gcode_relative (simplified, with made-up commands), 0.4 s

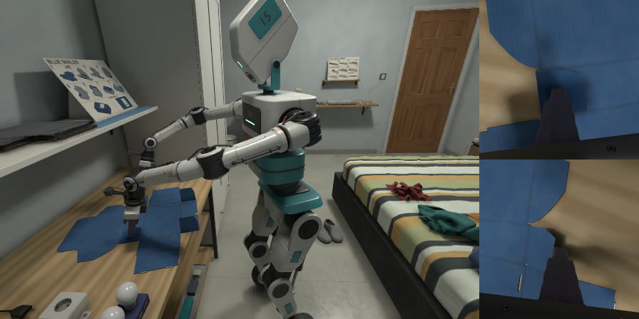R 637 -268 37, 28 34 -90, -7 -93 -37, 0. L 661 23 22, 25 -20 -95, -7 -98 19, 0. Base. Camera 461 860 616, -27 -89 -37, -95 31 -3

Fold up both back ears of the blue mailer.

T1 G91 G1 X2.1 Y30.3 Z8.7 A8.4 B-0.8 C-0.3 S0.1
T2 G91 G1 X0.0 Y0.0 Z0.0 A0.0 B0.0 C0.0 S0.3
